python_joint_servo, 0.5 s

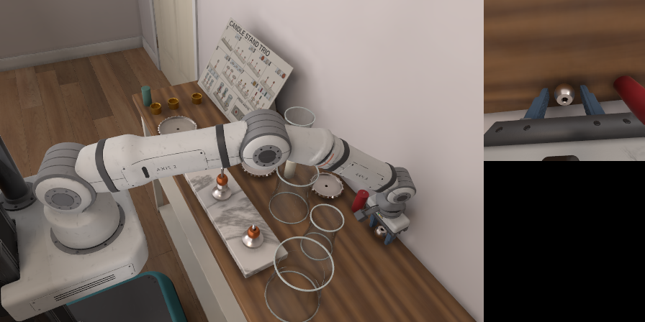R joints 21 72 49 5 49 -23, 785 -262 17, 20 0 -98, 2 100 0, 54. Torso joints 480. Base. Camera 117 -595 865, 36 62 -70, 89 -45 6
arm.servo_j([0.366, 1.248, 0.855, 0.089, 0.855, -0.395])
arm.gripper.move(0.054)
torso.move(0.480)
base.move(0.000, 0.000, 0.000)

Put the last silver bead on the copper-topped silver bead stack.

arm.servo_j([0.366, 1.250, 0.852, 0.089, 0.856, -0.395])
arm.gripper.move(0.030)
